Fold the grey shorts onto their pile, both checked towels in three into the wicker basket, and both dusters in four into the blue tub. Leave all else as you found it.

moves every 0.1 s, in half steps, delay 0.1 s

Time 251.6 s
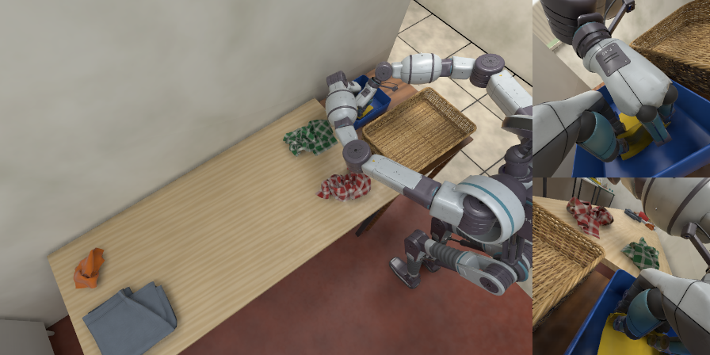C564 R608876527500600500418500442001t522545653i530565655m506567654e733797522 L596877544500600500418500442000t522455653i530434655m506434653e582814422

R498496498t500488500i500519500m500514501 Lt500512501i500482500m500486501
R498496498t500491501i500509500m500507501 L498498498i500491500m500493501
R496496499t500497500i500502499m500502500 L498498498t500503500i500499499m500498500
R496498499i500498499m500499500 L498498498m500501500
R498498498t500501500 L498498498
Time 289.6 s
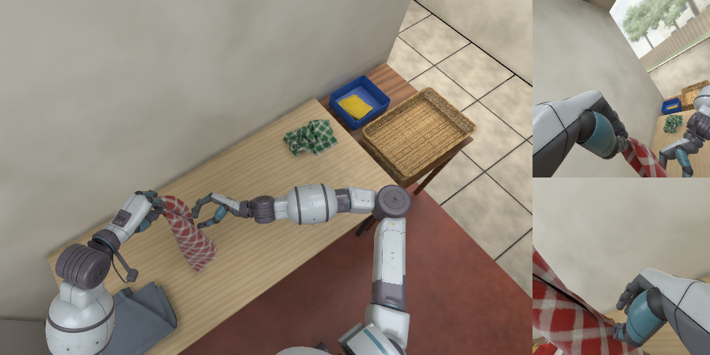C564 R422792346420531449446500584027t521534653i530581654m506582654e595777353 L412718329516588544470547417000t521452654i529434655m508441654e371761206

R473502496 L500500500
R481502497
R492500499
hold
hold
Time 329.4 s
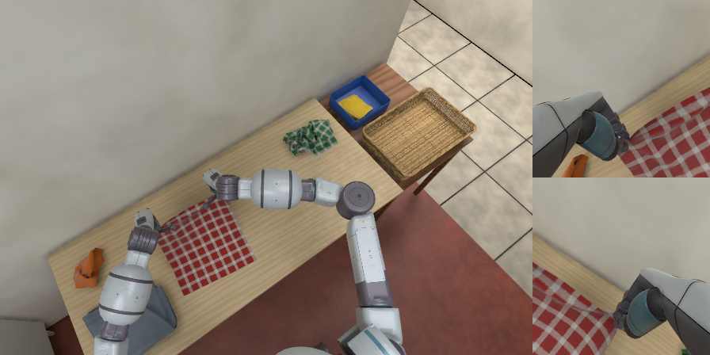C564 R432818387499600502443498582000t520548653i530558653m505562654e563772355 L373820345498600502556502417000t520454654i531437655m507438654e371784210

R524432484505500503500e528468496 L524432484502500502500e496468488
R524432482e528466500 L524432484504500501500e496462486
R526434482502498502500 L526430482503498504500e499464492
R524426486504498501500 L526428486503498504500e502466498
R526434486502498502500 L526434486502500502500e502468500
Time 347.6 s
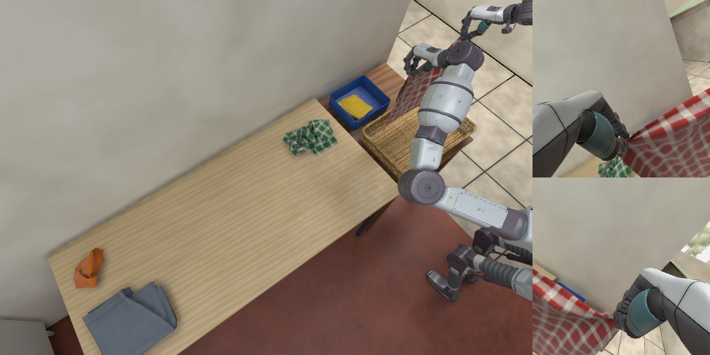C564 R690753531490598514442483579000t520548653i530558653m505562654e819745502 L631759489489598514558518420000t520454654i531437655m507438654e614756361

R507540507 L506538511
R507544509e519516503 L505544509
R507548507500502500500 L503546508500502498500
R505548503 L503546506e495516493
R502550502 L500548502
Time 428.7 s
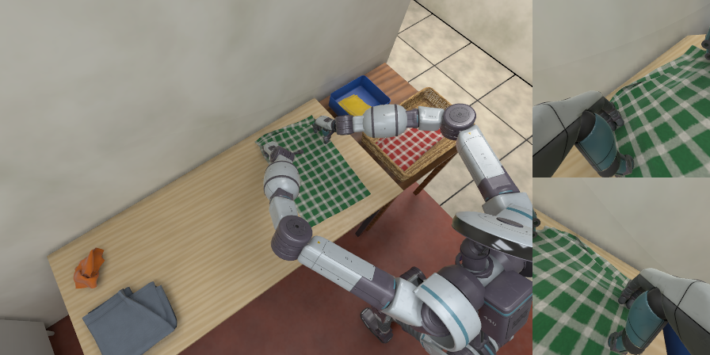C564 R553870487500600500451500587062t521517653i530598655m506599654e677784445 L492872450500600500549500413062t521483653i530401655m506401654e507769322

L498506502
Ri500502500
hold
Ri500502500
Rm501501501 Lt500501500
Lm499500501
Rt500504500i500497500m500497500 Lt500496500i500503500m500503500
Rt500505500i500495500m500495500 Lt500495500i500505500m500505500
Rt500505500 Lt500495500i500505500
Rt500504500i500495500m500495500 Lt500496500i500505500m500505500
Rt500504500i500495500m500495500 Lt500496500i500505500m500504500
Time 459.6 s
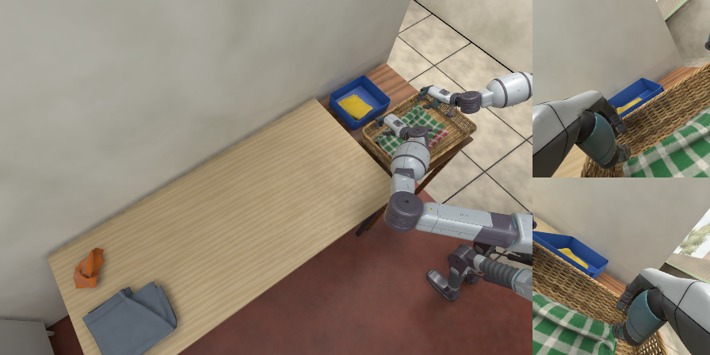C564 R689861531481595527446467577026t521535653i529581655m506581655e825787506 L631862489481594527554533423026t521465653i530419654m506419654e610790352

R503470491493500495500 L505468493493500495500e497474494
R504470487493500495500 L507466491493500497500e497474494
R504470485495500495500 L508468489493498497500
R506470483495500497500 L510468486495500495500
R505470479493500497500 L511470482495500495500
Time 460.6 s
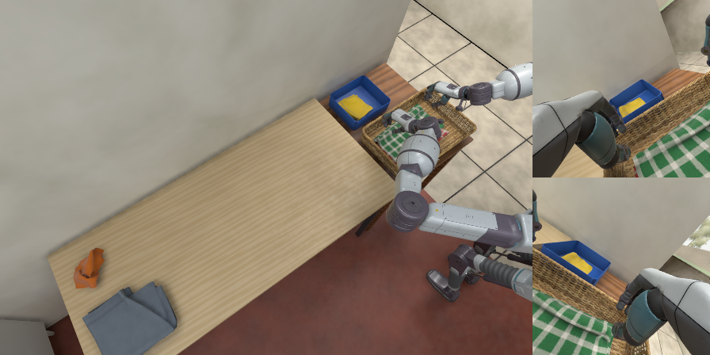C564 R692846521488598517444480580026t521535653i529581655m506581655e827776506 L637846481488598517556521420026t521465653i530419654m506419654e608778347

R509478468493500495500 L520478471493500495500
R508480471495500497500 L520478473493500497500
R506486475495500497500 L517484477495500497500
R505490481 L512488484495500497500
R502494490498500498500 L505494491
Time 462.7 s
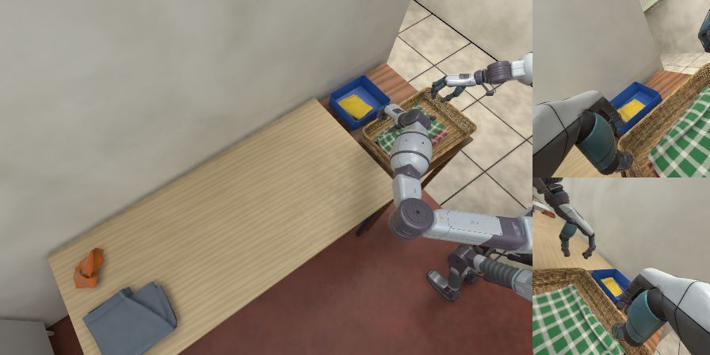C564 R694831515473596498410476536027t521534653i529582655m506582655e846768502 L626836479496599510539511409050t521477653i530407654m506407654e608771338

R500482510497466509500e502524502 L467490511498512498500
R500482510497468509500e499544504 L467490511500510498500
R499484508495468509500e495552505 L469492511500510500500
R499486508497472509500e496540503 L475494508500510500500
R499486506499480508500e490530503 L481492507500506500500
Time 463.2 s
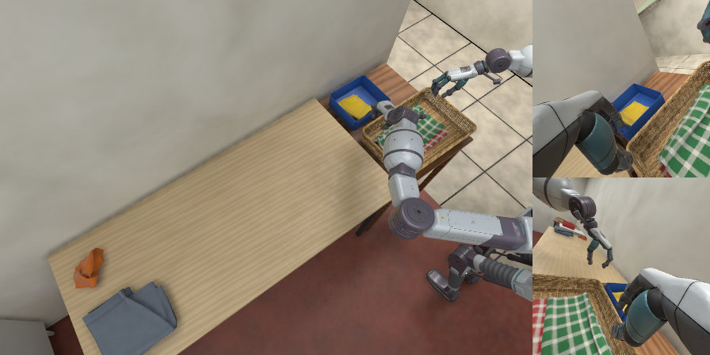C564 R694826517468594487405469509027t521534653i529582655m506582655e847775502 L618834481497600509529509405050t521477653i530407654m506407654e608770338

R500496500499488504500e492522503 L490500502
R500500500 L496500501500502500500
hold
hold
hold
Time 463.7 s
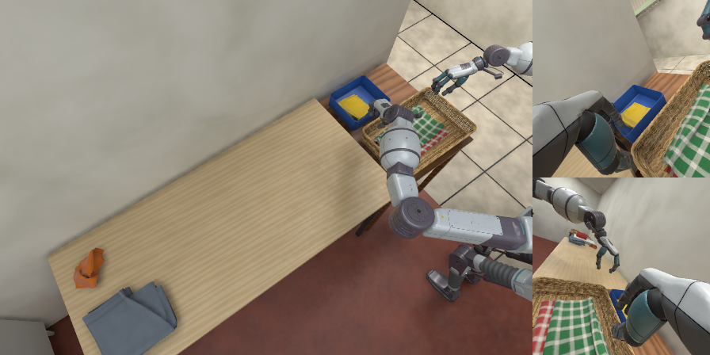C564 R693824518466592482406465500027t521534653i529582655m506582655e846780502 L615832482498600509526509404050t521477653i530407654m506407654e608770339

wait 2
B500502500
B500504500
B501506500
B501507500
B501509500
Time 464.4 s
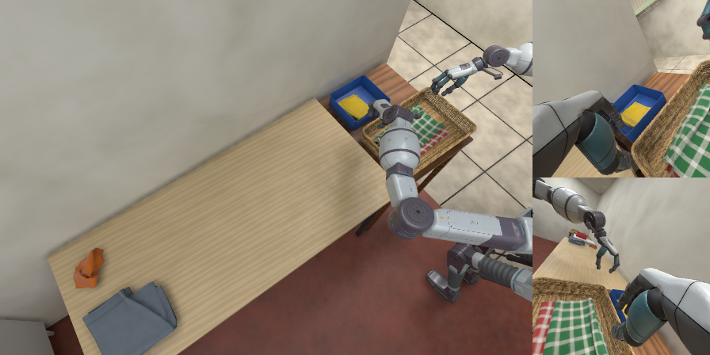C564 R692824517466592482406465500027t521534653i529582655m506582655e844780502 L614832482497600509526509404050t521477653i530407654m506407654e606770338

B501511500
B502513500
B502515500
B502517500
B502518500
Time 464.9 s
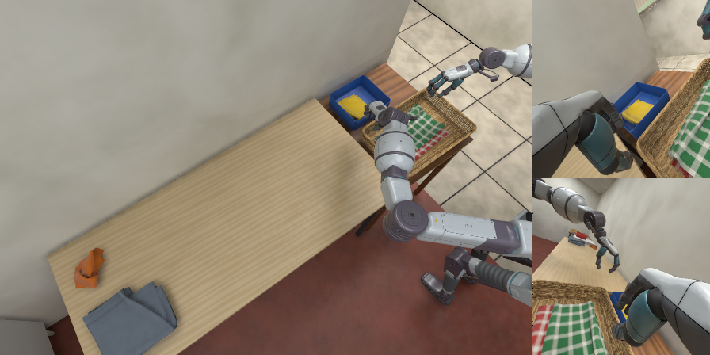C564 R687824514466592482406465500027t521534653i529582655m506582655e839780499 L609832479497600509526509404050t521477653i530407654m506407654e601770335

B502520500
B502522500
B502523499
B503524499
B503526500
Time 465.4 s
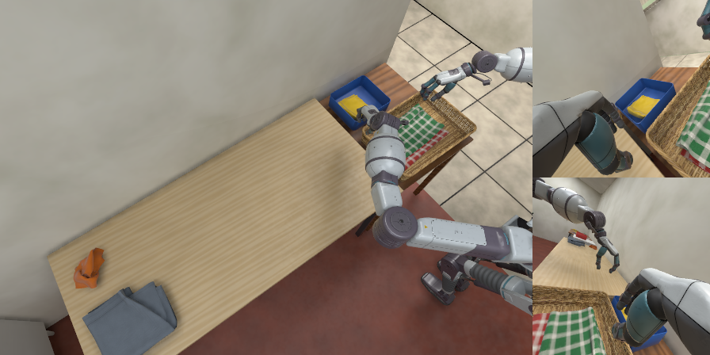C564 R677824509466592482406465500027t521534653i529582655m506582655e830780493 L599832474498600509526509404050t521477653i530407654m506407654e591770330

B503528500
B503530500
B503531500
B503532500
B504533499
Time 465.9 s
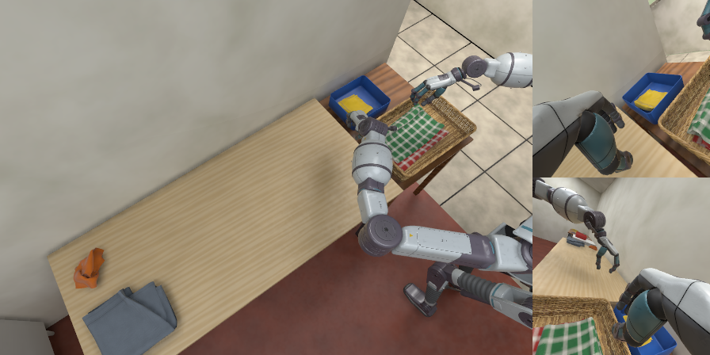C564 R664824502466592482406465500027t521534653i529582655m506582655e816780486 L586833466498600509526509404050t521477653i530407654m506407654e578770323

B504534499
B504535500
B504536500
B504537500
B504538500
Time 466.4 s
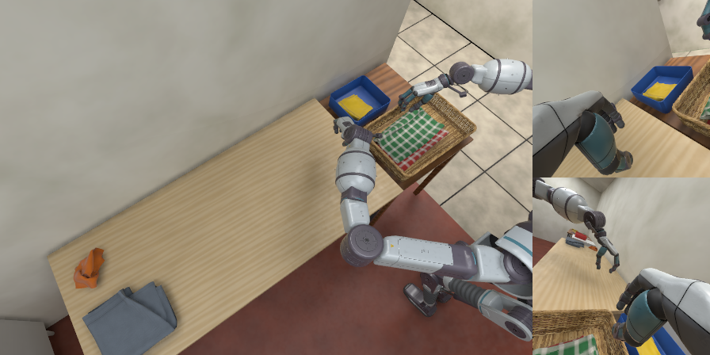C564 R648824493466592483406465500027t521534653i529582655m506582655e800780477 L570833458498600509526509404050t521477653i530407654m506407654e562770314

B504539500
B504539499
B504540499
B504541500
B505541500
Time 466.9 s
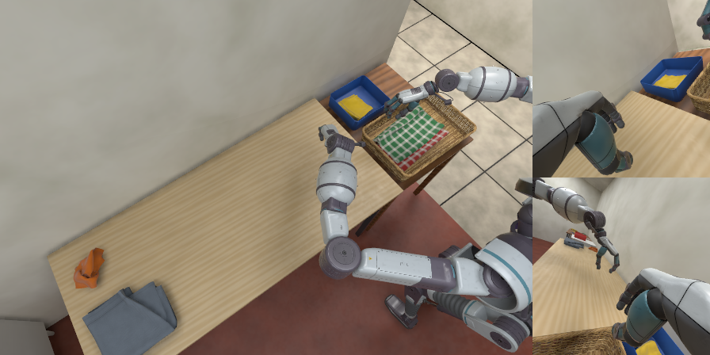C564 R630824483466592483406465500027t521534653i529582655m506582655e783780467 L552833448498600509525509404050t521477653i530407654m506407654e544770304

B505541500
B505542499
B504542499
B504542499
B504542500
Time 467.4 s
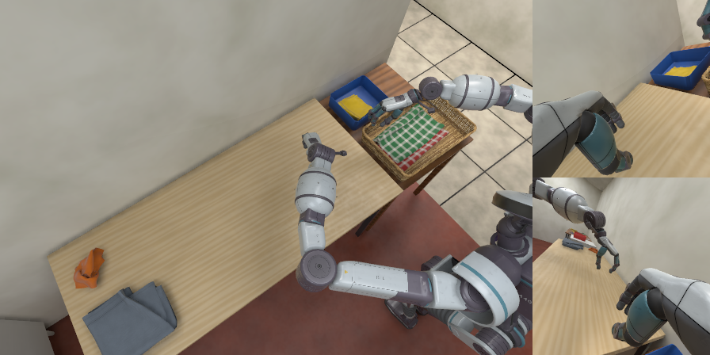C564 R611824473466592483406466500027t521534653i529582655m506582655e763780456 L533833438498600509525509404050t521477653i530407654m506407654e524770294

B505542500
B505542500
B505541500
B504541500
B504541499
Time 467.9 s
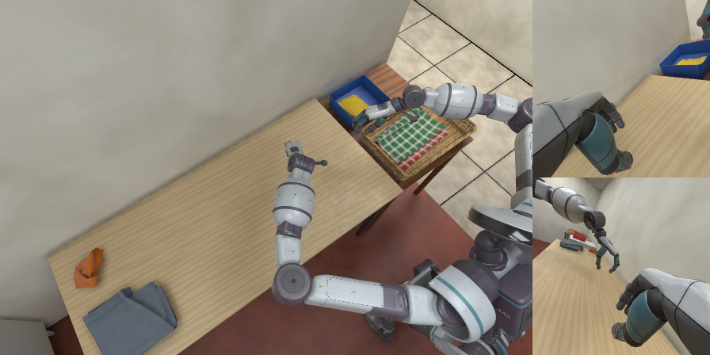C564 R591824462466592483406466500027t521534653i529582655m506582655e744780446 L513833427498600509525509404050t521477653i530407654m506407654e505770283

B504540499
B504540500
B504539500
B504538500
B504537500
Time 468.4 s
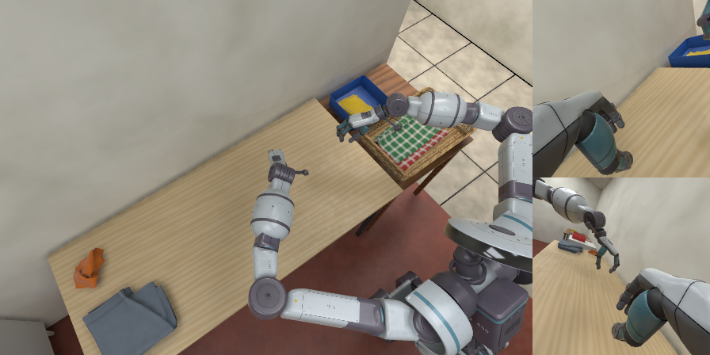C564 R573824452466592483406466500027t521534653i529582655m506582655e725780435 L495833417498600509525509404050t521477653i530407654m506407654e486770273

B504537500
B504536499
B504535499
B504533500
B504532500
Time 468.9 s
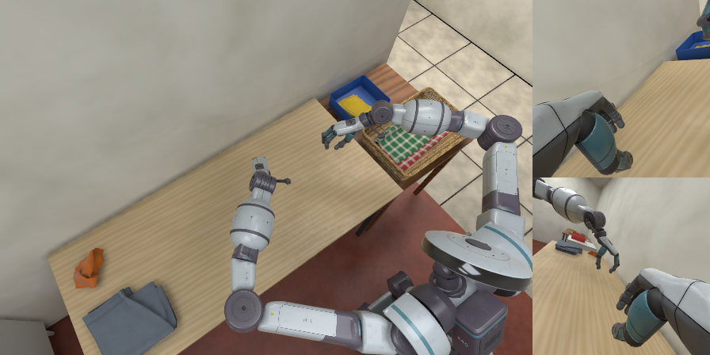C564 R556824442466592483406466501027t521534653i529582655m506582655e708780426 L478833408498600509525509404050t521477653i530407654m506407654e469770264

B503531500
B503530499
B503528500
B503527500
B503525500
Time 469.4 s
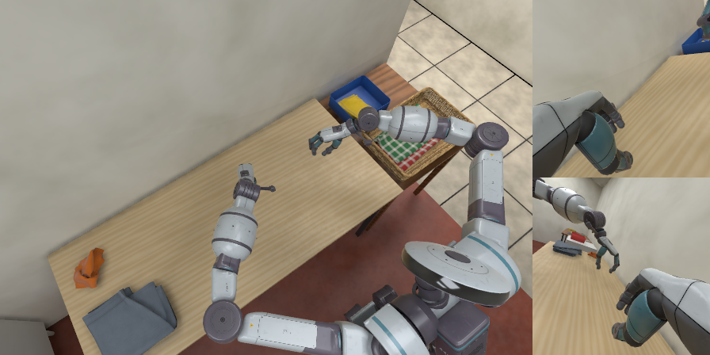C564 R542824435466592483406466501027t521534653i529582655m506582655e694780418 L463832400498600509525509404050t521477653i530407654m506407654e454770257

B503524499
B502522500
B502520500
B502519500
B502517500
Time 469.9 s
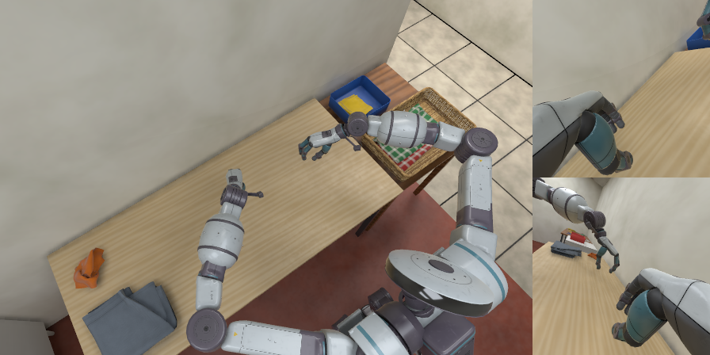C564 R531824429466592483406466501027t521534653i529582655m506582655e683780412 L452833395498600509525509404050t521477653i530407654m506407654e443770251

B502515500
B501514500
B501512500
B501510500
B501508500
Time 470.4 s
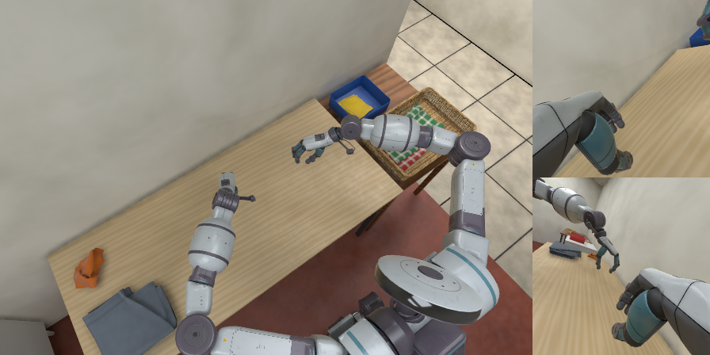C564 R524824425466592483406466501027t521534653i529582655m506582655e676780408 L445833391498600509525509404050t521477653i530407654m506407654e436770247

B501506499
B501504500
hold
B500501500
B500502499
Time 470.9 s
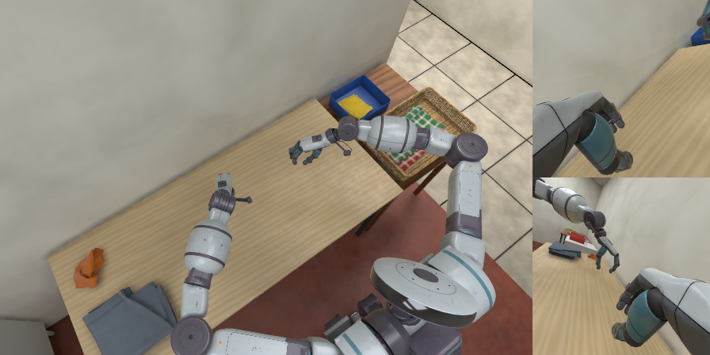C564 R521824424466592483406466501027t521534653i529582655m506582655e674780407 L443833390498600509525509404050t521477653i530407654m506407654e434770246

B500503500
B500505500
B501507500
B501510500
B501511500
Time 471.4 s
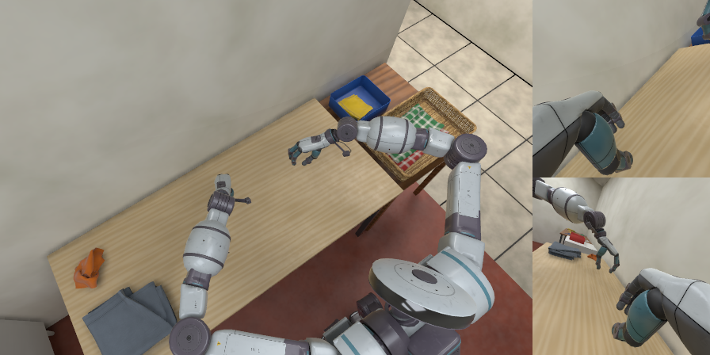C564 R520824423466592483406465501027t521534653i529582655m506582655e672780406 L442832389498600509525509404050t521477653i530407654m506407654e432770245

B501513500
B502514500
B502516500
B502518500
B502520500
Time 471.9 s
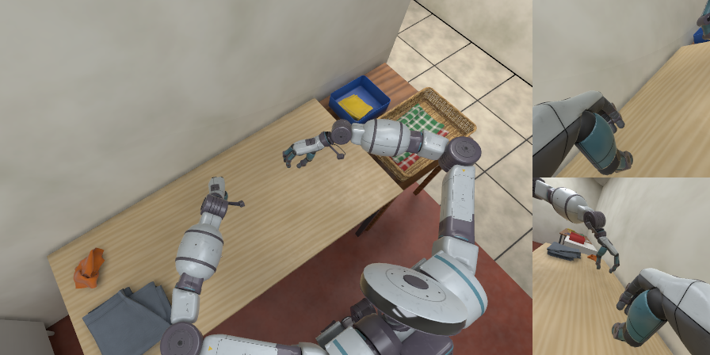C564 R514824420466592483406465501027t521534653i529582655m506582655e666780403 L435832385498600509525509404050t521477653i530407654m506407654e426770242

B502521500
B502523500
B503524500
B503526500
B503527500
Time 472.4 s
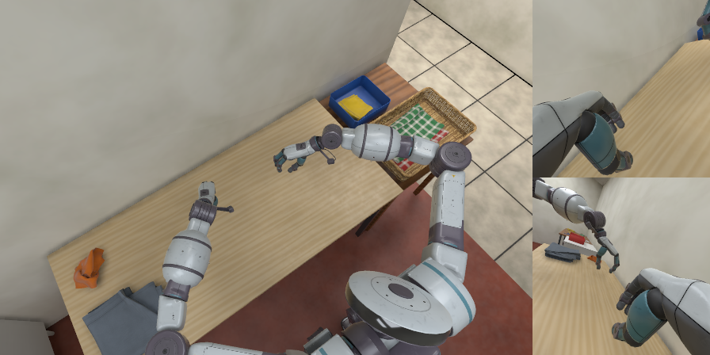C564 R504824414466592483406465501027t521534653i529582655m506582655e656780397 L425832380498600509525509404050t521477653i530407654m506407654e416770236

B503529500
B503530500
B503531500
B504532500
B504534500
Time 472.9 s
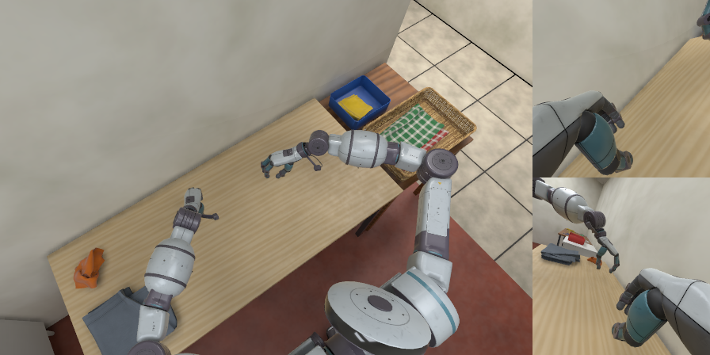C564 R490824407466592483406465501027t521534653i529582655m506582655e642780390 L411832372498600509525509404050t521477653i530407654m506407654e402770229

B504535500
B504536500
B504537500
B504538500
B504538500
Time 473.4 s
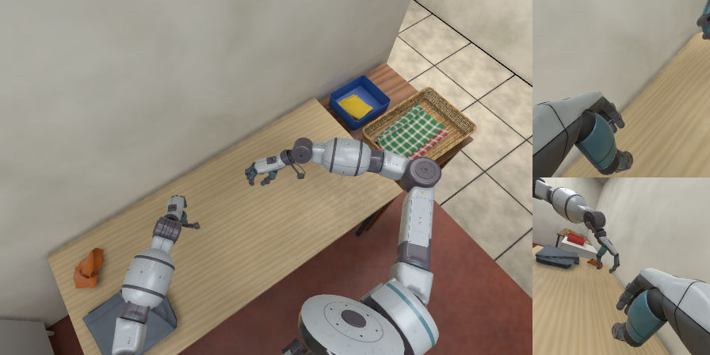C564 R473824398466592483406465501027t521534653i529582655m506582655e625780381 L395833364498600509525509404050t521477653i530407654m506407654e385770220

B504539500
B504540499
B504541499
B505541500
B505541500
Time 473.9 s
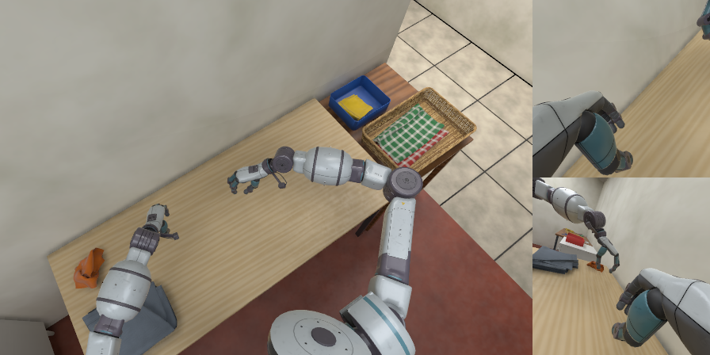C564 R455824388466592483406465501027t521534653i529582655m506582655e607780371 L376833354498600509524509403050t521477653i530407654m506407654e367770210

B505541500
B504542500
B504542500
B504542500
B505542500
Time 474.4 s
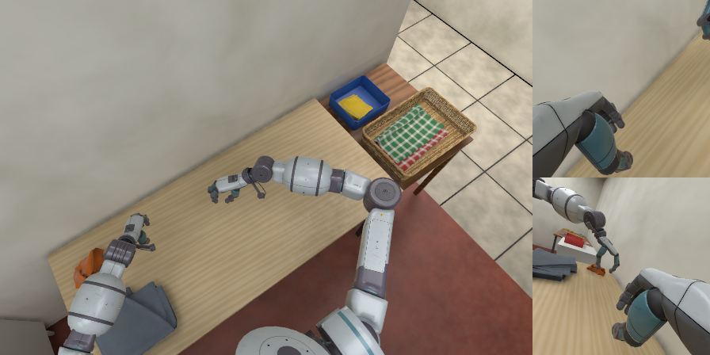C564 R435824378466592483406466501027t521534653i529582655m506582655e587780360 L357833344498600509525509403050t521477653i530407654m506407654e347770200

B505542500
B505542500
B504542500
B504541500
B504540500
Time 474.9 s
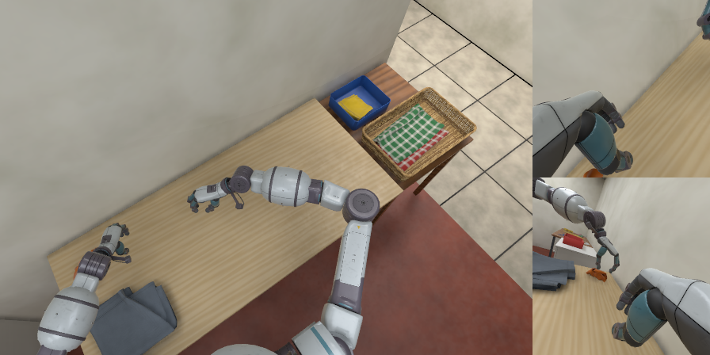C564 R415824367466592483406466501027t521534653i529582655m506582655e567780350 L337833333498600509525509403050t521477653i530407654m506407654e327770189

B504540500
B504540500
B505539500
B505538500
B504537500
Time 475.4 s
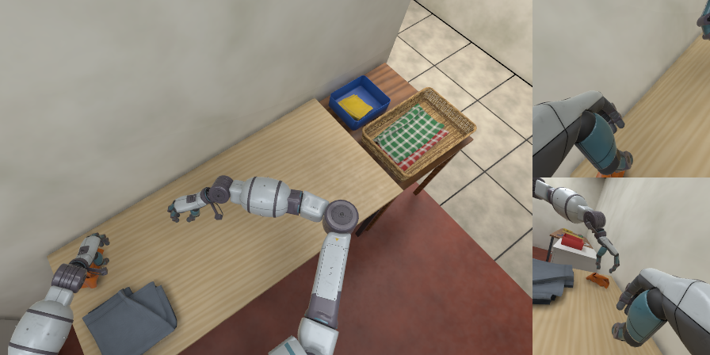C564 R397824357466592483406466501027t521534653i529582655m506582655e549780340 L318833323498600509525509403050t521477653i530407654m506407654e309770179

B504536499
B504535499
B503535500
B503534501
B504532500
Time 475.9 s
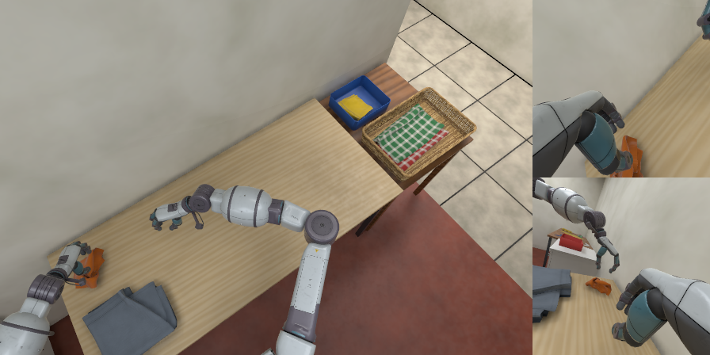C564 R380824348466592483406465501027t521534653i529582655m506582655e532780331 L301833314498600509524509403050t521477653i530407654m506407654e292770170

B504530500
B503529500
B503528500
B503527500
B503526500
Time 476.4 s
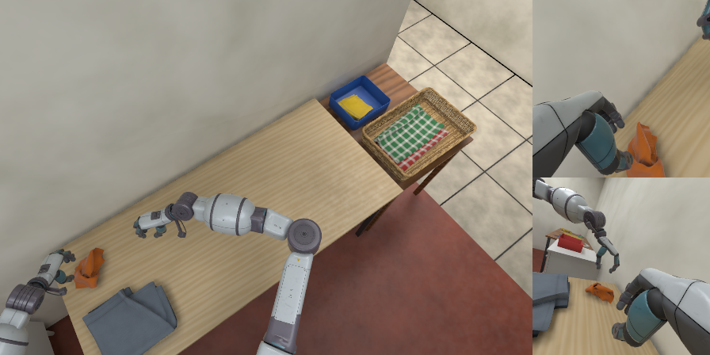C564 R365824341466592483406466501027t521534653i529582655m506582655e517780323 L287833306498600509524509403050t521477653i530407654m506407654e277770163

B502524500
B502522500
B502520500
B502519500
B502517500
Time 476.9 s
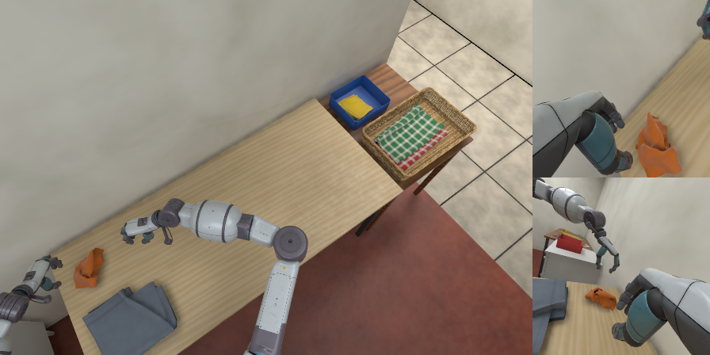C564 R354824334466592483406466501027t521534653i529582655m506582655e506780317 L276833300498600509524509403050t521477653i530407654m506407654e266770157

B502515500
B502513500
B501512500
B501510500
B501508499
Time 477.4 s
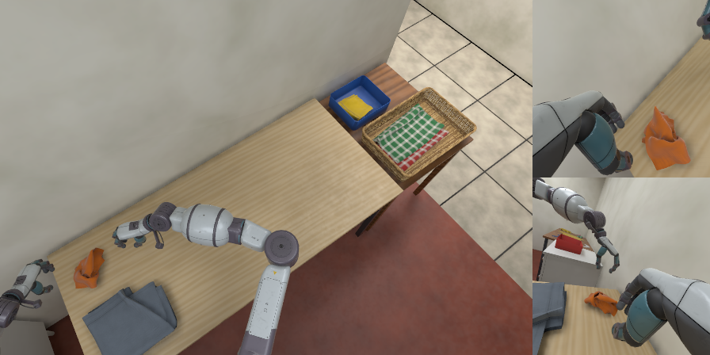C564 R347824331466592483406466501027t521534653i529582655m506582655e499780313 L269833297498600509524509403050t521477653i530407654m506407654e259770153

B501506500
B500505500
hold
hold
hold
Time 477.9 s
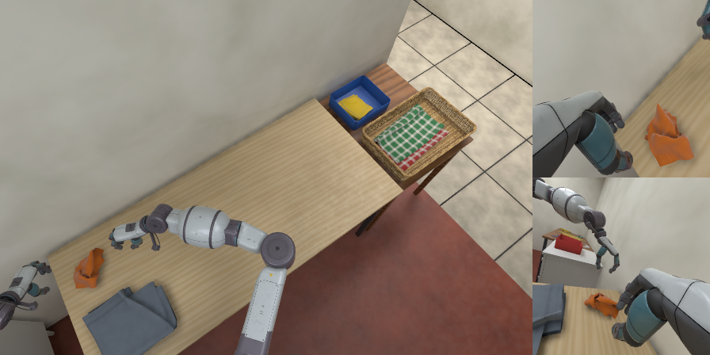C564 R345824329466592483406466501027t521534653i529582655m506582655e497780312 L266833295498600509524509403050t521477653i530407654m506407654e256770152

hold
hold
hold
hold
hold
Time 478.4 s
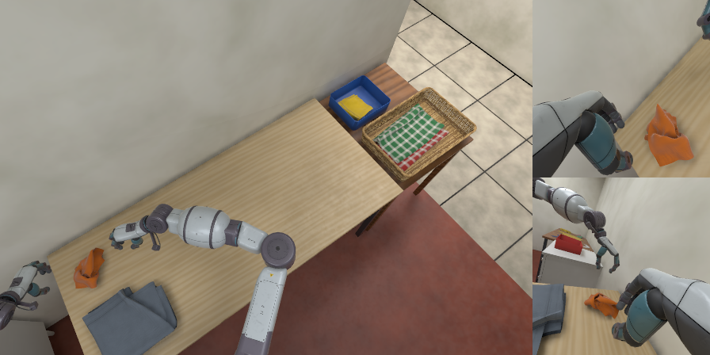C564 R345824330466592483406465501027t521534653i529582655m506582655e497780312 L266833295498600509524509403050t521477653i530407654m506407654e257770152

hold
R504500501 L502502500500494500500
R510498502498500500500 L506506501498486500500
R517496504496502501500 L510508500498476498500
R523496503 L512510502498470498500
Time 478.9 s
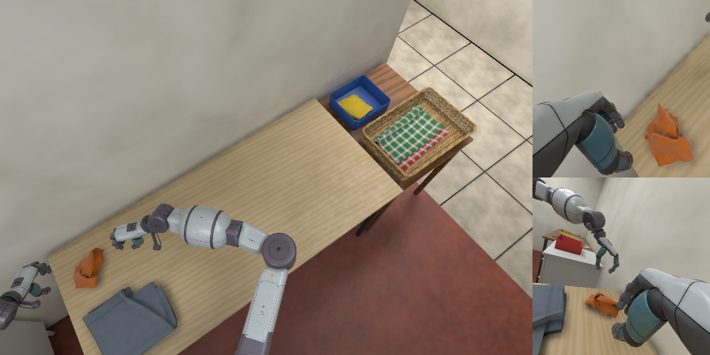C564 R346824330466592482406465502027t521534653i529582655m506582655e498780312 L267833295497600508531508405050t521477653i530407654m506407654e257770152

R525496502496502501500 L512512502498466498500
R525496504496502503500 L514514502498466500500e504496528
R525498506496504503500 L513514504498464500500e505492534
R527498504496502501500e527498490 L515516506498464500500
R527496504496502501500 L515516504496464499500
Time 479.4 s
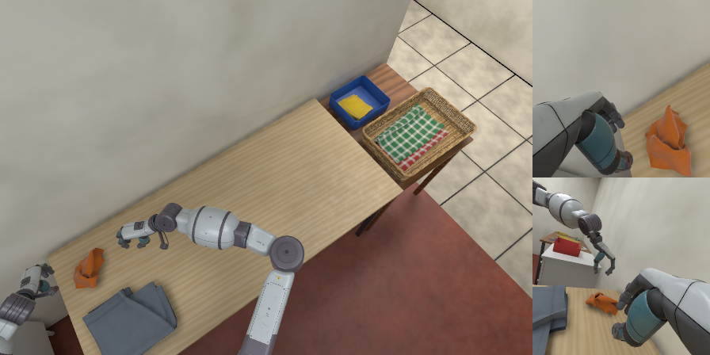C564 R353823331464591480407464505027t521534653i529582655m506582655e504781310 L270837296497600506559506420050t521477653i530407654m506407654e258769159

R525494504496502501500 L517516504498464498500
R527500504494502501500 L514524502496464499500
R525494504494502501500 L515520506496464501500
R525496504496502501500 L517518507498464498500
R527498504496502501500 L519518507498464498500
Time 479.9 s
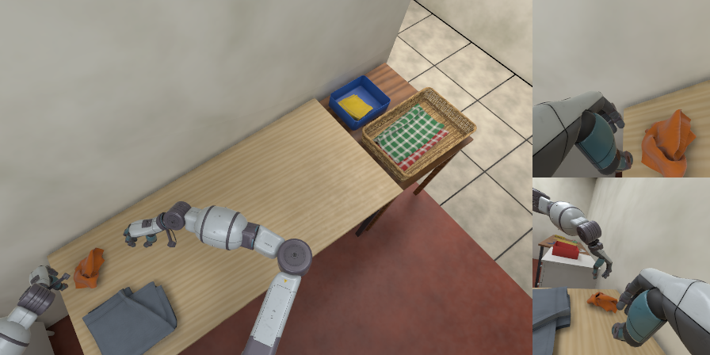C564 R360821331463590477407464508027t521534653i529582655m506582655e510781307 L274842296497600502583504444050t521477653i530407654m506407654e260769170

R527496504496504501500 L517518506498464498500
R525496504496504501500 L519520507498464498500
R525494504496502501500 L519522507498464498500e518508550
R525496504496502501500e521500491 L520524509498464500500e520508552
R527496504494502503500e523496488 L517526507498464500500e520512550
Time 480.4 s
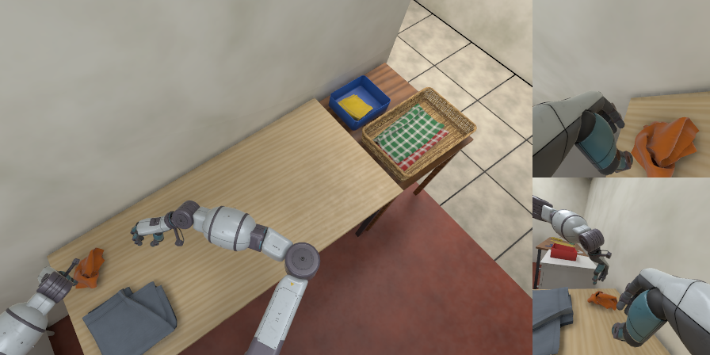C564 R367821332461589475408463512027t521534653i529582655m506582655e516782304 L279847298499600501597501474050t521477653i530407654m506407654e264772183

R527494504e523498488 L515530508500464498500e522518549
R525496504496502501500 L513542506500466498500e521524545
R521498503496502501500 L511554504498470498500
R519498503496502501500 L507558503498476500500
R514500502 L504554501500482500500
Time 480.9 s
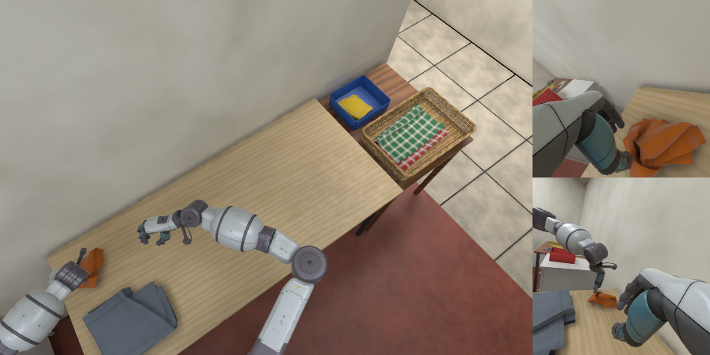C564 R373819333459587473409462515027t521534653i529582655m506582655e522782301 L283858300501600500600499505050t521477653i530407654m506407654e270778195

L502532500
L500510498500498500500
R500498500
L500500500
hold
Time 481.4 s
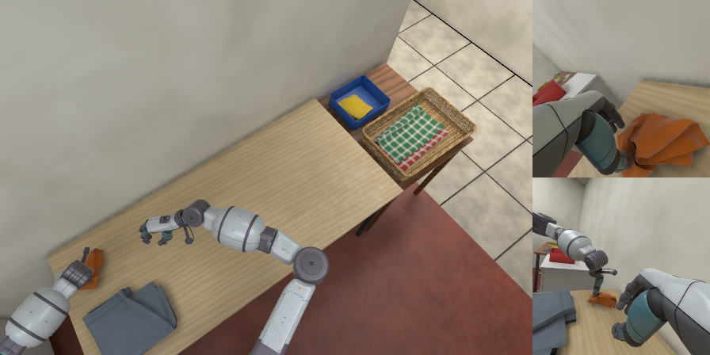C564 R374819333459587472409462516027t521534653i529582655m506582655e523782300 L283863299501600500599499510050t521477653i530407654m506407654e271783197

hold
hold
L500500502
hold
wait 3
L500504498t500498500i500501500m500502500
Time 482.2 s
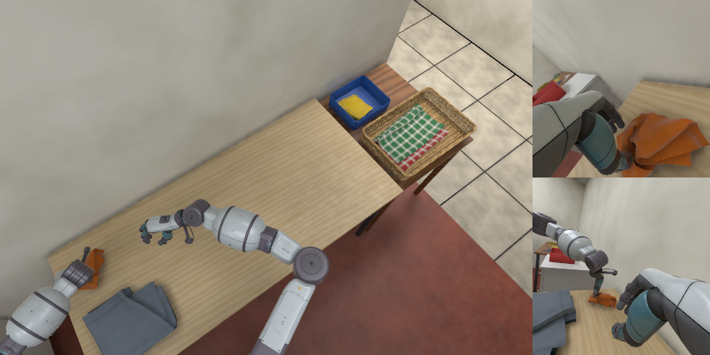C564 R374819333459587472409462516027t521534653i529582655m506582655e523782300 L283864300501600500599499510050t521477653i530407654m506407654e271783198

L500510498t500496500m500501500
L502514498t501490499i500505500m500502500
L502516500t500501500i500501500m500501500e500502502
L502518500t500503500e500502502
L502518498
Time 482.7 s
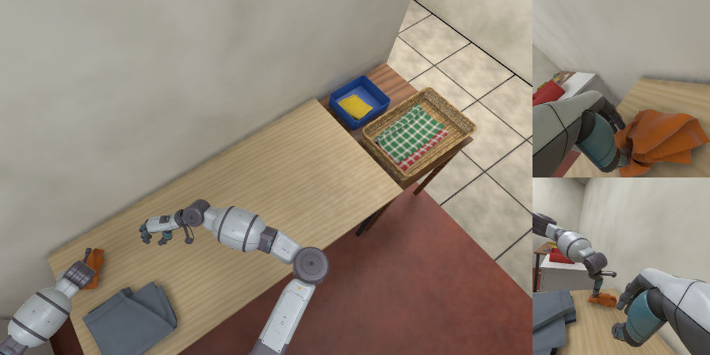C564 R374819333459587472409462516027t521534653i529582655m506582655e523782300 L284867299500600500599500510043t521472653i530410654m506409654e272784198

L502514498
L502516498
L502516500
L502514500
hold
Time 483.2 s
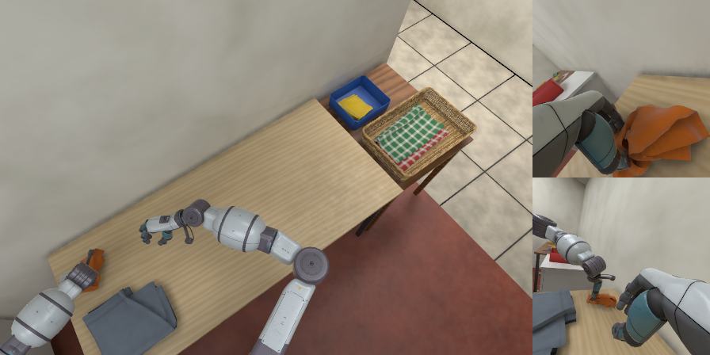C564 R374819333459587472409462516027t521534653i529582655m506582655e523783300 L284871299501600500599499510046t521475653i530409654m506409654e272786198

hold
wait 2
Lt500499500i500501500m500502500
Lt500496500i500504500m500505500
hold
Lt500496500i500504500m500505500
